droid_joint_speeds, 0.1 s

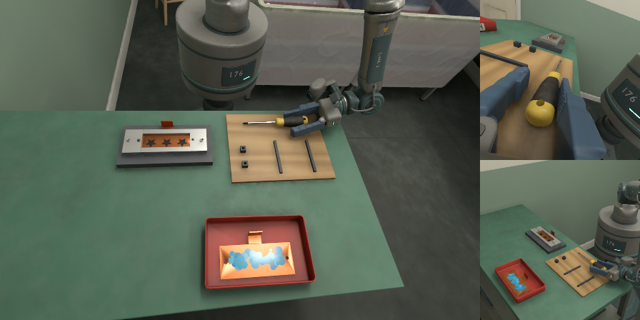R joints -25 62 95 -44 91 -16, 461 8 28, -31 -91 -26, -95 32 0, 52. Torso joints 144. Base. Camera 818 -426 604, -41 33 -85, 47 88 11

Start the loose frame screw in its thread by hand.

[-0.01, -0.18, 0.12, 0.01, 0.05, -0.04, 0.42, 0.000, 0.000, 0.000, 0.00]
